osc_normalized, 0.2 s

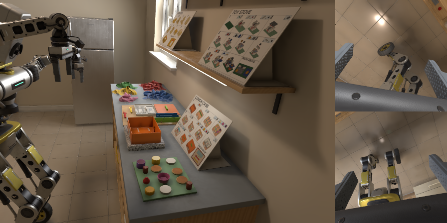R 422 -197 452, 0 0 -100, 0 -100 0, 110. L 230 503 251, 0 0 -100, 73 -69 0, 110. Base. Camera 812 -1152 697, 5 93 -37, 100 -3 7

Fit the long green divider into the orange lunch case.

[0.000, 0.000, 0.000, 0.000, 0.000, 0.000, -1.00, 0.000, 0.000, 0.000, 0.000, 0.000, 0.000, -1.00, 0.029, 0.000, -0.015]
